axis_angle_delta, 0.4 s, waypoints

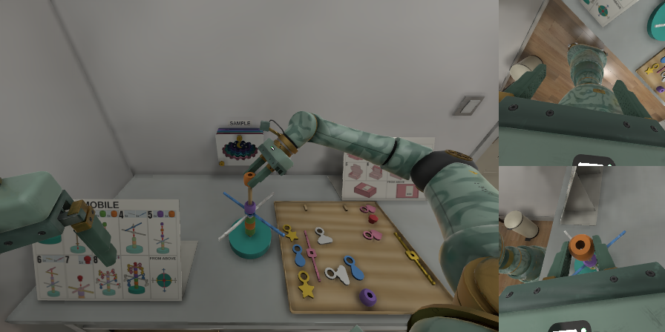R 491 -227 298, 13 74 -66, 98 -18 -1, 35. L 326 124 398, 0 0 -100, 0 -100 0, 110. Base. Head -27 34. Camera 136 -41 616, 73 -38 -57, -46 -89 0

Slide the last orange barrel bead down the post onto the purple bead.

right position: 0.0 -0.1 -0.5; rotation: -0.47 -0.88 0.00 0.5; gripper: 0.0
left position: 0.0 0.0 0.0
base: 0.0 0.0 0.0
